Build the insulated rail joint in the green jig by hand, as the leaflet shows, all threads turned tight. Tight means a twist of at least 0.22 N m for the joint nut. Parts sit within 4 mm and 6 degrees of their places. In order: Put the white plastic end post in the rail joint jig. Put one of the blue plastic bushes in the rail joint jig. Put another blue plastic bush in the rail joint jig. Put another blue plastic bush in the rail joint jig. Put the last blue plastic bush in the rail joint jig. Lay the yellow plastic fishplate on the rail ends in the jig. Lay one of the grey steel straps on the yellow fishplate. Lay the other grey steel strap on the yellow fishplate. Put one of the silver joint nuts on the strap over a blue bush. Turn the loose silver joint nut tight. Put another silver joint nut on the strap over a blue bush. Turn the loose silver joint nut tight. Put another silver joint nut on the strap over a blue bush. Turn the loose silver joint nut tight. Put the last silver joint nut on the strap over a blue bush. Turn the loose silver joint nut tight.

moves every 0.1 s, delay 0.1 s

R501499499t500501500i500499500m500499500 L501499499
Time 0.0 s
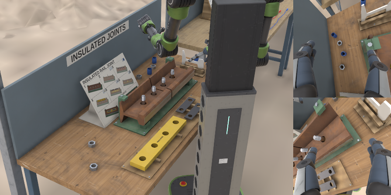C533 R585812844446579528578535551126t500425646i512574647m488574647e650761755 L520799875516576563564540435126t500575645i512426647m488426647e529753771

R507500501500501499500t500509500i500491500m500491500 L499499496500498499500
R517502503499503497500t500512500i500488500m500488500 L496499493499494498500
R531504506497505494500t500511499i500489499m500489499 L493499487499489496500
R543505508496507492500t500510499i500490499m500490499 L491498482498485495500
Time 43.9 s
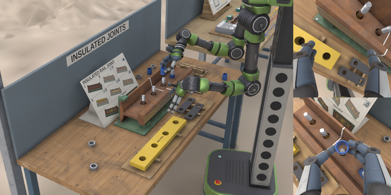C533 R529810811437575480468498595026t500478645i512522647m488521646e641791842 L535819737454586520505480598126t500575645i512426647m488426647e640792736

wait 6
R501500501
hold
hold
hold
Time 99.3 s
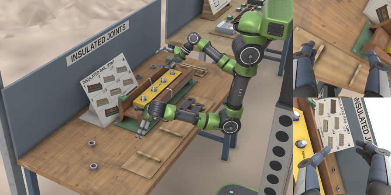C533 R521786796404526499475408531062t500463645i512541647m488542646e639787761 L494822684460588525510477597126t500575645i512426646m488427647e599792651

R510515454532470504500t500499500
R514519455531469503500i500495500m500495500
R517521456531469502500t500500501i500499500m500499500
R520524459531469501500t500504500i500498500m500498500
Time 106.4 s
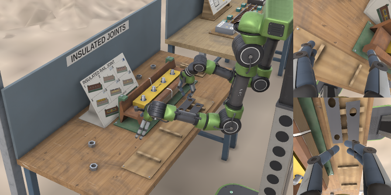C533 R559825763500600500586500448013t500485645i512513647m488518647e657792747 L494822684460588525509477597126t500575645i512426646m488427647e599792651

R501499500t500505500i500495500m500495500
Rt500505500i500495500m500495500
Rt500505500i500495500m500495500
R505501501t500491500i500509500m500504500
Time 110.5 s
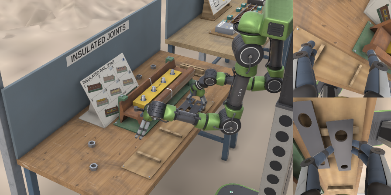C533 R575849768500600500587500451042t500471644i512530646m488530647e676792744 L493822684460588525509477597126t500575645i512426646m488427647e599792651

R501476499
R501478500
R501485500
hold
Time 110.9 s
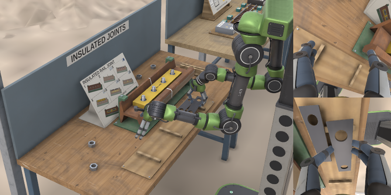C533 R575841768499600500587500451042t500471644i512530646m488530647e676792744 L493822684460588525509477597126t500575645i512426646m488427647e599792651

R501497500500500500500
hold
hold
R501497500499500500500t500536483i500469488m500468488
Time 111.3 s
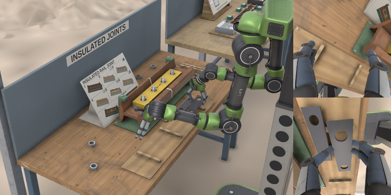C533 R575840768500600500587500451042t500471644i512530646m488530647e676792744 L493822684460588525509477597126t500575645i512426646m488427647e599792651

R501495500498500501500t500538481i500467487m500467487
R501493500497500501500
R501493500497500501500i500467488m500466487
R501493500
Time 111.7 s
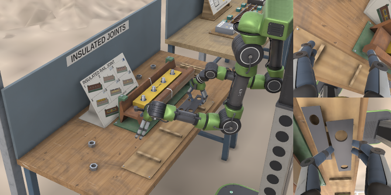C533 R575839768499600498587500451041t500472644i512530646m488530647e676792744 L493822684460588525509477597126t500575645i512426646m488427647e599792651

R501493500498500501500
R501493500497500501500
R501492500497500501500
R501492501497500501500
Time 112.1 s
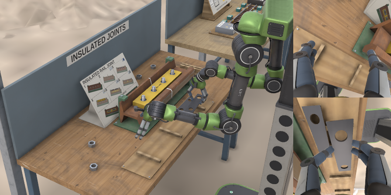C533 R575837768499600495587499451041t500472644i512530646m488530647e676792744 L493822684460588525509477597126t500575645i512426646m488427647e599792651

R501493500497500501500
R501493501497500501500
R501493500
R501492500497500501500
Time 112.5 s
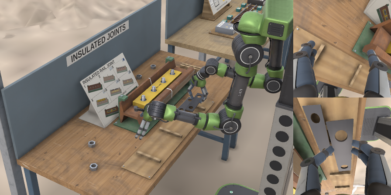C533 R575835768498600492587498451041t500472644i512530646m488530647e675792743 L493822684460588525509477597126t500575645i512426646m488427647e599792651

R501493500
R501493500497500501500
R501493500497500501500
R501492501497500501500
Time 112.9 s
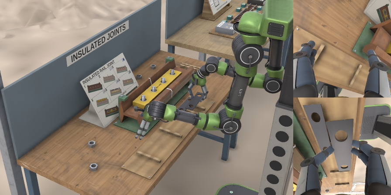C533 R575833768497599489587497451041t500472644i512530646m488530647e675792743 L493822684460588525509477597126t500575645i512426646m488427647e599792651

R501492501
R501493501498500501500
R501494500498500501500
hold
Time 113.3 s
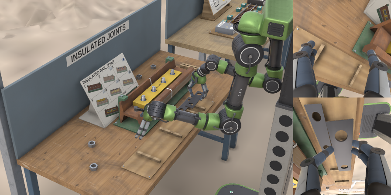C533 R575831768496599486587497451041t500472644i512530646m488530647e674792743 L493822684460588525509477597126t500575645i512426646m488427647e599792651

R501497500499500500500
hold
hold
hold
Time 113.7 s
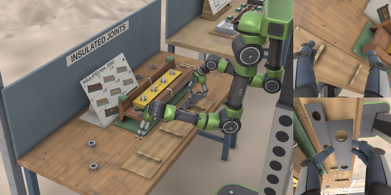C533 R575830768496599485587496451041t500472644i512530646m488530647e674792743 L493822684460588525509477597126t500575645i512426646m488427647e599792651

hold
R493491501
R483484503
R467480507
R454481510
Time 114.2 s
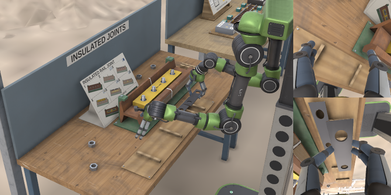C533 R572827769496599485587496451041t500472644i512530646m488530647e671792744 L494822684460588525509477597126t500575645i512426646m488427647e599792651

R444481511499501501500
R440481511
R439481511
R439480510
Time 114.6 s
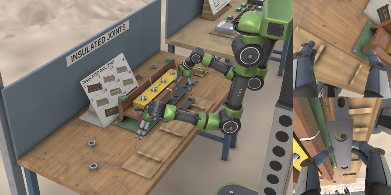C533 R551821773496599484587496451041t500472644i512530646m488530647e651791750 L493822684460588525509477597126t500575645i512426646m488427647e599792651

R439479509
R438478508500501501500
R438479507
R439483507
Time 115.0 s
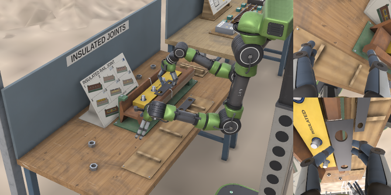C533 R528814776496599484587496450041t500472644i512530646m488530647e629785755 L493822684460588525509477597126t500575645i512426646m488427647e599792651

R446495506500501502500
R455508504
R473518502t500538483m500466486
R489520501
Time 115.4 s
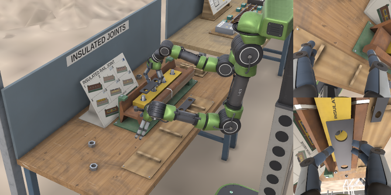C533 R509814778495599484586496450041t500472644i512530646m488530647e612775759 L493822684460588525509477597126t500575645i512426646m488427647e599792651

R499515500
hold
R502500500
hold
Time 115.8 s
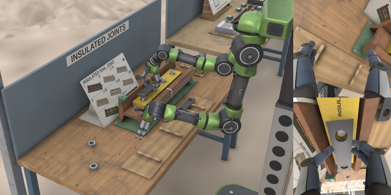C533 R507819778494599484586497450041t500472644i512530646m488530646e610773759 L494822684460588525509477597126t500575645i512426646m488427647e599792651

hold
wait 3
R502498501
R502498501499500500500
hold
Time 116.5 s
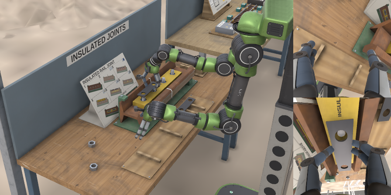C533 R507819778494599485586497450041t500472644i512530646m488530646e610774759 L493822684460588525509477597126t500575645i512426646m488427647e599792651

hold
R502502500
R502506499
R502509499
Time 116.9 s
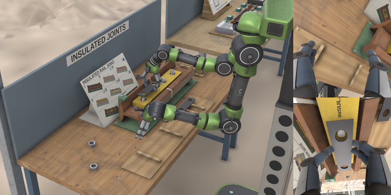C533 R507820779495599484586497450041t500472644i512530646m488530646e610773759 L493822684460588525509477597126t500575645i512426646m488427647e599792651

R501510500
R501512500
R502514500500501500500t500529489i500474492m500473491
R502510500t500510497i500491498m500490498
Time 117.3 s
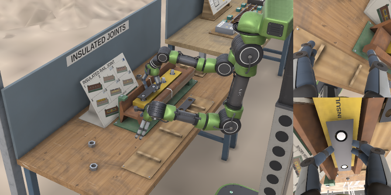C533 R507824778495599484586496450041t500472644i512530646m488530646e610774759 L493822684460588525509477597126t500575645i512426646m488427647e599792651

Rt500499500i500501500m500501500
Rt500498500i500502500m500502500
Rt500498500i500503500m500503500
Rt500498500i500503500m500503500
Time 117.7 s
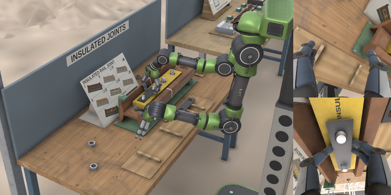C533 R508827778495599484586496449045t500469644i512531646m488531647e610774759 L493822684460588525509477597126t500575645i512426646m488427647e599792651

Rt500497500m500503500
hold
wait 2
R501488500t500497501i500502501m500502500
R503477498t500496501
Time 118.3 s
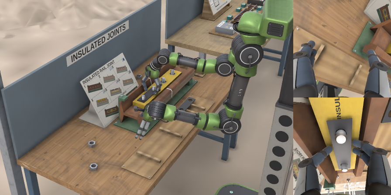C533 R508826778495599484586496449051t500466644i512534646m488534647e610774759 L493822684460588525509477597126t500575645i512426646m488427647e599792651

R514474487501499498500i500502500
R529481473503499495500
R542492463504499494500
R549499459504500493500
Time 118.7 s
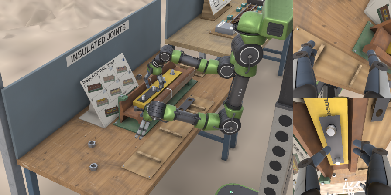C533 R514819773498599486586495449056t500463645i512536647m488536647e613776756 L493822684460588525509477597126t500575645i512426646m488427647e599792651

R554504460503501493500
R556506463503502493500
R558506466503503494500
R560506469504503494500
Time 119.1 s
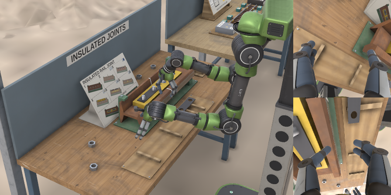C533 R533820758505599491585491448056t500463645i512536646m488536647e626784749 L493822684460588525509477597126t500575645i512426646m488427647e599792651

R562505471504504495500
R563504474504504495500
R564502477503505496500
R565502480503506497500
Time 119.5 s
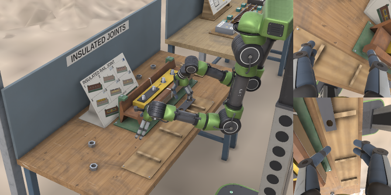C533 R555822748510599496582489443056t500463645i512536646m488536647e644790745 L493822684460588525509477597126t500575645i512426646m488427647e599792651

R567501484504507498500
R567501487504508498500
R568501491504509500500
R566504495503510502500
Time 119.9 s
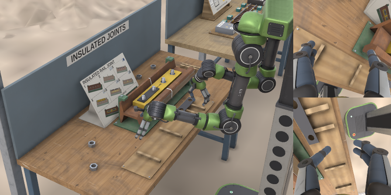C533 R578822742512599499576490436056t500463645i512536646m488536647e663792746 L493822684460588525509477597126t500575645i512426646m488427647e599792651

R560511498503512505500
R549518500502512507500
R532522501500510507500
R515522501499506506500
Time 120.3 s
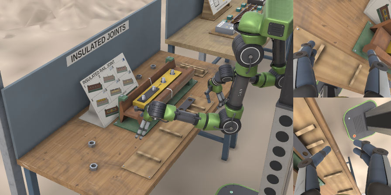C533 R598827742505600502566498425056t500463645i512536646m488536647e685790752 L494822684460588525510477597126t500575645i512426646m488427647e599792651

R504516500498503504500
R501508499
hold
hold
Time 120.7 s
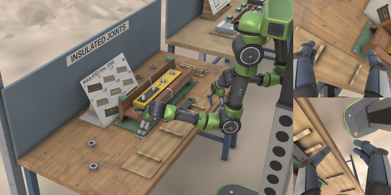C533 R600832742500600500563499423056t500463645i512536646m488536647e692788755 L493822684460588525509477597126t500575645i512426646m488427647e599792651

hold
B502498502
B508491509
B518482520
B527474530
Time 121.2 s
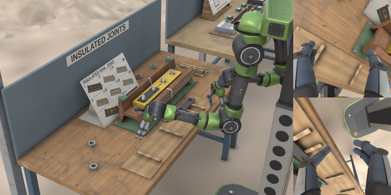C533 R600832742500600500564500423056t500463645i512536646m488536647e691788757 L493822684460588525508477597126t500575645i512426646m488427647e599792653

B535467537
B540461543
R499500502500500500500 B544457548
R499500500 B546456550
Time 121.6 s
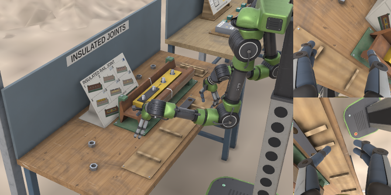C533 R589832756500600500572499431056t500463645i512536646m488536647e678788780 L489822686458588520498477597126t500575645i512426646m488427647e598792666

B546458549
B543460547
B538464542
B531470535
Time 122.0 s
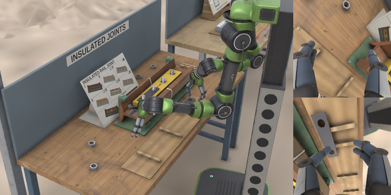C533 R571832772500600500582499442056t500463645i512536646m488536647e656788808 L483822688455588513484477596126t500575645i512426646m488427647e593792684

B523478525
B514486516
hold
hold
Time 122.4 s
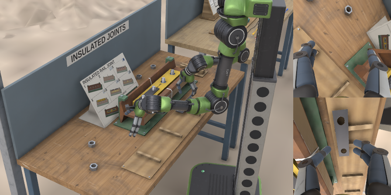C533 R560832779501600500586499449056t500463645i512536646m488536647e642788823 L479822689454588509476477594126t500575645i512426646m488427647e590792693

hold
hold
hold
hold
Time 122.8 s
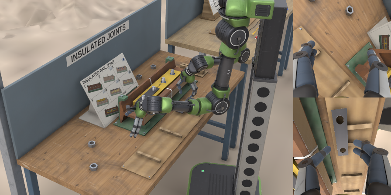C533 R561832778500600500586500449056t500463645i512536646m488536647e642788822 L480822687454588510476477594126t500575645i512426646m488427647e590792693

hold
hold
hold
hold
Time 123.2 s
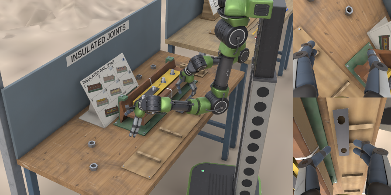C533 R560832778500600500586500449056t500463645i512536646m488536647e642788822 L479822688454588510476477594126t500575645i512426646m488427647e590792693

hold
hold
R502506502
R503513503
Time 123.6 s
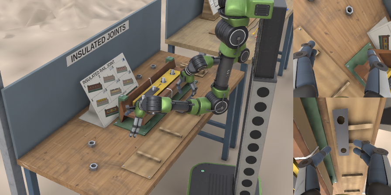C533 R560832778500600500586500449056t500463645i512536646m488536647e642788822 L480822688454588510476477594126t500575645i512426646m488427647e590792693

R503521503
R502525502
R502523501
R501518500
